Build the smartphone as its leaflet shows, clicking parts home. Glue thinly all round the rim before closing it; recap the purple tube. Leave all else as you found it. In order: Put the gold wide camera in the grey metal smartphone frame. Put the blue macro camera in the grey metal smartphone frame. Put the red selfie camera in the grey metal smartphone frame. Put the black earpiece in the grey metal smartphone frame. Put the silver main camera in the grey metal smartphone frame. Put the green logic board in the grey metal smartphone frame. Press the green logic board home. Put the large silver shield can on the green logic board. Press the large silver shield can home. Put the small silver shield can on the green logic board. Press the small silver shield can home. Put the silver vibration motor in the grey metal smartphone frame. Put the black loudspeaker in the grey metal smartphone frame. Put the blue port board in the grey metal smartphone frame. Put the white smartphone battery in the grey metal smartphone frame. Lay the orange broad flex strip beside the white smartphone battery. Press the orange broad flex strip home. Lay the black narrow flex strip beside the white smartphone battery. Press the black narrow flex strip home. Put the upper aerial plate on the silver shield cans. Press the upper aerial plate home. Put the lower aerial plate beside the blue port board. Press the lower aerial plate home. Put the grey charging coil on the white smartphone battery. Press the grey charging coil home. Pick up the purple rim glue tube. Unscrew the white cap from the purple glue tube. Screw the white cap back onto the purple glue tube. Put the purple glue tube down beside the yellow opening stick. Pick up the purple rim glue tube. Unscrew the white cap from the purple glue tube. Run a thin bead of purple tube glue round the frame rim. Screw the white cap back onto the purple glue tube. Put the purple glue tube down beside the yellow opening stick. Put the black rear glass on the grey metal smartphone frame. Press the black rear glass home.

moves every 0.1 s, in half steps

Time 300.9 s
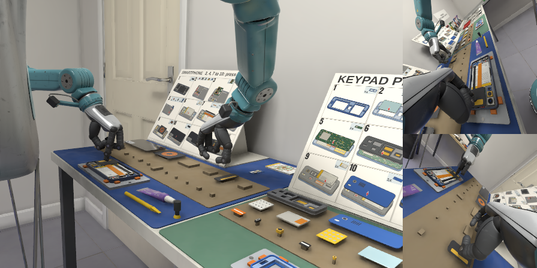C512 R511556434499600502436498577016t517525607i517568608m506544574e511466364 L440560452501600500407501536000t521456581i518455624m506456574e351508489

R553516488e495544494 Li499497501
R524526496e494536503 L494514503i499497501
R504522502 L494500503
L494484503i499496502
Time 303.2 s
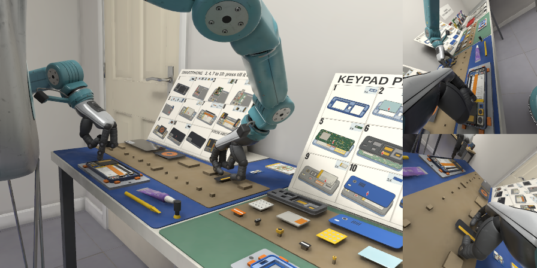C512 R518566433499600501437498577015t517525607i517568608m506544574e508478366 L439556441500600500403500526000t521456581i517452624m506456574e353515484

hold
R500500500
hold
Rt501505500i501495500
hold
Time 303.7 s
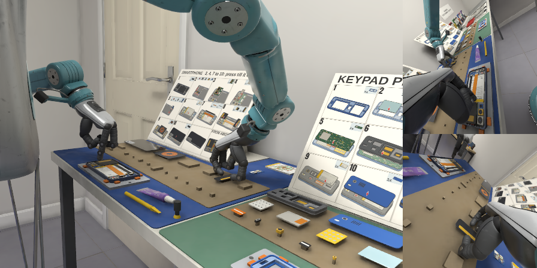C512 R518566433499600501437499577014t517526607i517567608m506544574e508478366 L439556441500600500403500526000t521456581i517452624m506456574e353514484

Ri500495500
Rt500502500i500495500
Rt500499500i500499500
Rt499499499i500498499m500500499
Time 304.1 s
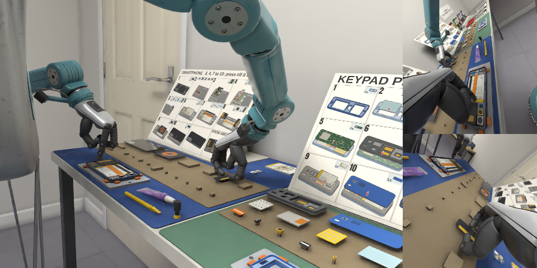C512 R518566433499600501437499577009t518529607i518563609m506544574e508478366 L439556441500600500403500526000t521456581i517452624m506456574e353514484

Rm500500497
Rt500502499i500496499
Rm500500497
Rm500500497
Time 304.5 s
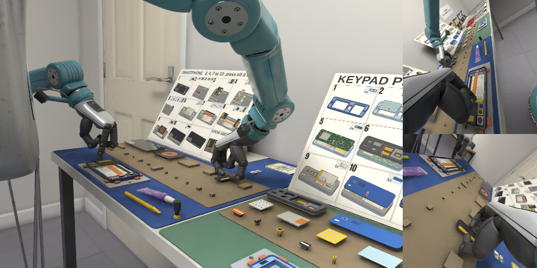C512 R518566433499600501437499577009t518529607i518562608m506544571e508478366 L439556441500600500403500526000t521456581i517452624m506456574e353514484

hold
R500498500
R500480500 L493500509
R496462500 L486500516
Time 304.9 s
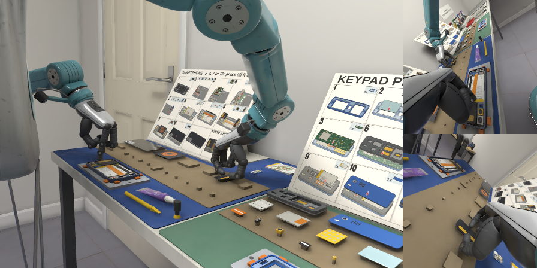C512 R518564433499600501437499577009t518529607i518562609m506544569e508476365 L438556442500600500403500526000t521456581i517452624m506456574e352514484

R472454497 L484500518
R439458494 L488500515
R413474491 L493500511
R398490490 L496500504
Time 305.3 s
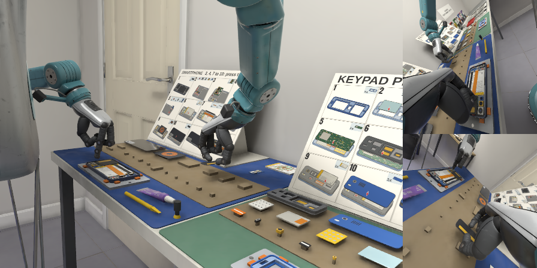C512 R507556432499600501437499577009t518529607i518562609m506544569e512465360 L436556445500600500403500526000t521456581i517452624m506456574e349511486

R394500489
R392500489
R392500489
R392500489
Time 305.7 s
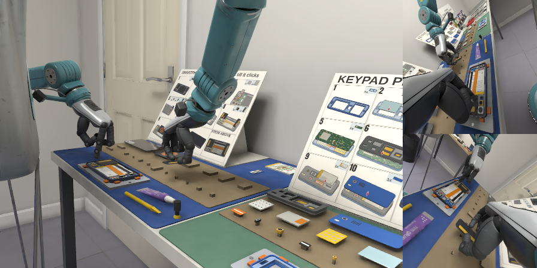C512 R485556429499600501437499577009t518529607i518562609m506544569e511458363 L436556445500600500403500526000t521456581i517452624m506456574e348511486

R392500489
R394500489
R407510492
R425520492
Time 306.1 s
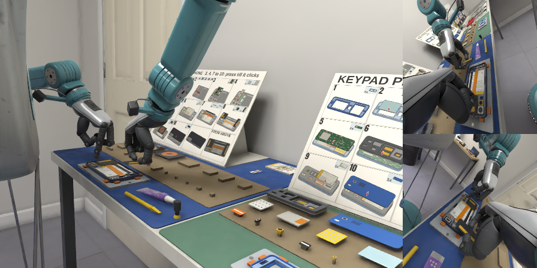C512 R464557427499600501437499577009t518529607i518562609m506544569e506452374 L435556445500600500403500526000t521456581i517452624m506456574e349511486

R455530495
R484534498
R498524500
hold
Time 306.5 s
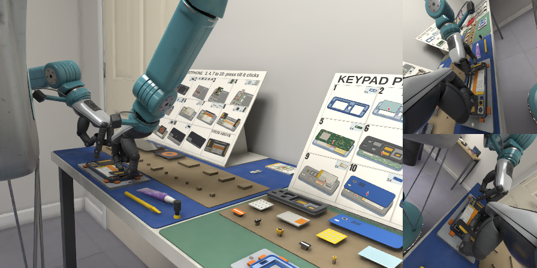C512 R458563426499600501437499577009t518529607i518562609m506544569e504457379 L436556445500600500403500526000t521456581i517452624m506456574e349511486

R500500502502500500500
hold
hold
hold
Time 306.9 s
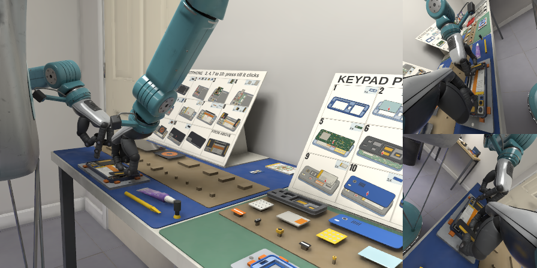C512 R458563426499600501437498577009t518529607i518562609m506544569e504457378 L436556445500600500403500526000t521456581i517452624m506456574e348511486

hold
R498504498506496495500
R498508496511492493500
hold
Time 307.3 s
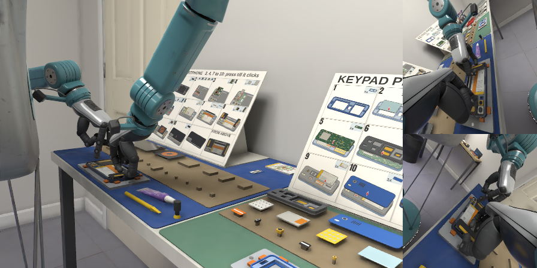C512 R458564426502600506434497575009t518529607i518562609m506544569e505458378 L435556445500600500403500526000t521456581i517452624m506456574e348511486

R500502498504498498500
hold
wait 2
Rt499501500i500498499
Rt500499500i500499500
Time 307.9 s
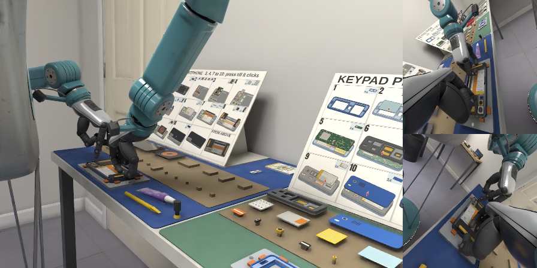C512 R458564426502600507434496575009t518529607i518562609m506544569e505459378 L436556445500600500403500526000t521456581i517452624m506456574e348511486

Ri500501500
Rt500498500i500502500
Rt500497500i500503500
Rt500496500i500504500
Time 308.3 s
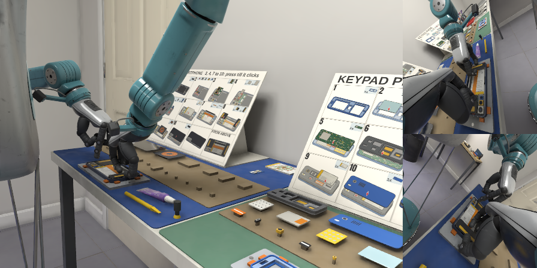C512 R458564426502600507434496575011t518528607i518564609m506544569e505459378 L436556445500600500403500526000t521456581i517452624m506456574e348511486

Rt499496500i499505500m500500501
Rt499499500i499503499m500500503
Rm500500504
Rt500501500i500500499m500500504
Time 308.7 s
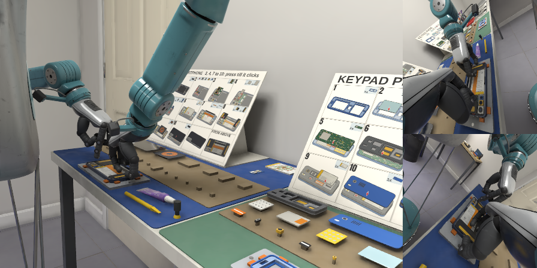C512 R458564426502600507434496575016t517525607i517568608m506543571e505459378 L436556445500600500403500526000t521456581i517452624m506456574e348511486

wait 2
Rm500500501
hold
R500494500
R500482500
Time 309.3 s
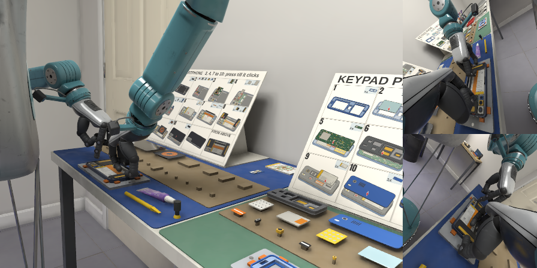C512 R457563426502600507434496575015t517526607i517568608m506543574e505458378 L436556445500600500403500526000t521456581i517452624m506456574e348511486

R500472500
R500470502
R500476500
R500488500
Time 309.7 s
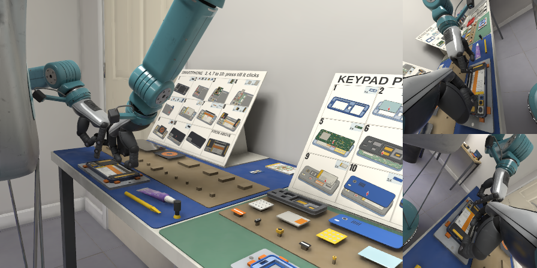C512 R458558426503600507434496575015t517526607i517568608m506543574e505453377 L436556445500600500403500526000t521456581i517452624m506456574e348511486

hold
hold
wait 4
R505498491500506500500e508504485
R510496483498514502500e515504472
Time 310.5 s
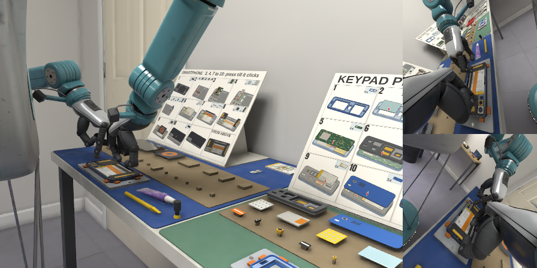C512 R458558426503600507435496576015t517526607i517568608m506543574e505453376 L435556445500600500403500526000t521456581i517452624m506456574e348511486

R517494470498522502500e522502458
R522492461496528502500e524504445 L502500498
R525492455496532502500e526506437 L513500489500502500500
R525490453496534502500e523506433 L528498477500504500500
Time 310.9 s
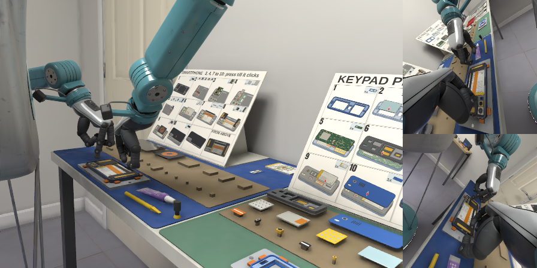C512 R462556418502600504451497587015t517526607i517568608m506543574e510454366 L436556444500600500404500527000t521456581i517452624m506456574e350512485

R527490451496534502500e521506429 L544498463500506500500
R527490453496534502500e517510428 L558496454500506500500
R525492453496534502500e514510426 L563498447500508500500
R525492455496534502500e508514427 L565498447502508500500
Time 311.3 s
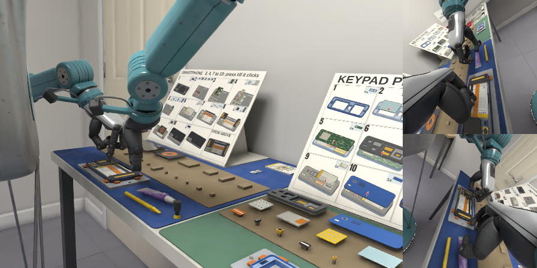C512 R468554408501600502474499596015t517526607i517568608m506543574e514456350 L447556435500600500405500531000t521456581i517452624m506456574e363518480

R524494459498532502500e505516429 L555498452502508500500
R521498466498528500500e501522436 L542502463500506500500
R514510478498518500500e499530452 L524512479
R505520489e499532470 L511520491
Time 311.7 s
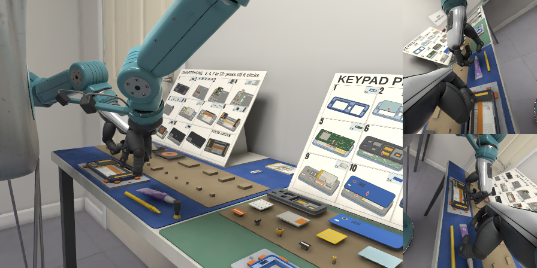C512 R472554401500600500493500600015t517526607i517568608m506543574e515460337 L457557428499600500406499535000t521456581i517452624m506456574e375521475

R502518496e499524486 L502522498
Re499510494 L500520500
L500516502
L498514500i500499500
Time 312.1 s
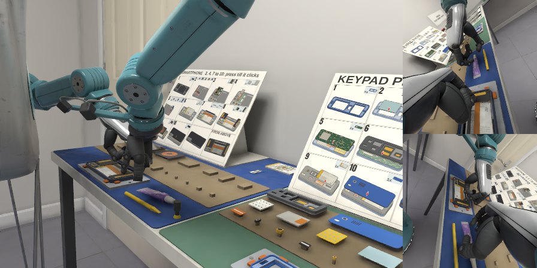C512 R472556401500600500493500600015t517526607i517568608m506543574e515463335 L457560427500600500406500535000t521456581i517454624m506456574e374522474

L496518500
L496520500
Li499495502
L494514501i499493502
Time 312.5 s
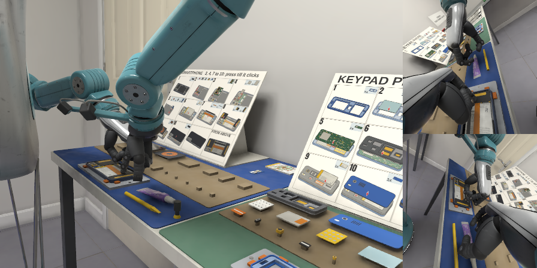C512 R472556401500600500493500600015t517526607i517568608m506543574e515463335 L458560427501600500406501535000t521456580i518456623m506456574e374522474

L494500501
L494484503i499496501
L490472505i499495502
R500500500 L483470514500498500500i500497501
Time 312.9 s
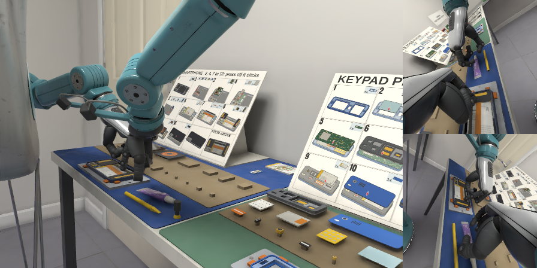C512 R472556401500600500493500600015t517526607i517568608m506543574e515463335 L457557428500600500406500535000t521456581i517453624m506456574e374521475

L463484530500494500500i500498501
L444496544500490500500e435480535
L435504549500490500500
L439504547500490500500
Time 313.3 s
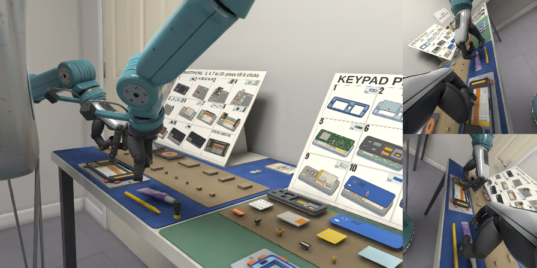C512 R472556401500600500493500600015t517526607i517568608m506543574e515463335 L446556435500600500404500530000t521456581i517452625m506456574e362518481

L454504537i500501500
L468502525500496500500
L483502514
hold
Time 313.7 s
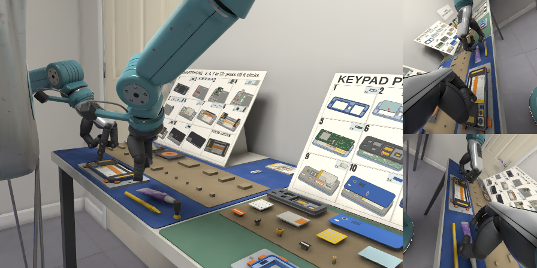C512 R472556401500600500493500600015t517526607i517568608m506543574e515463335 L439556441500600500404500526000t521456581i518453624m506456574e353514484

hold
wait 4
Lt500500502i499496501
Lt500501514i498482504
Lt497517536i497465504
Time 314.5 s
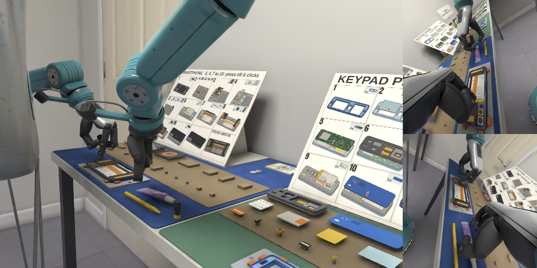C512 R472556401500600500493500600015t517526607i517568608m506543574e515463335 L439556441500600500404500526000t521456589i516446626m506456574e353514484

Lt495544541i497454501
Lt495554527i499457497
Lt497539509i500469495
Lt499520499i501483496
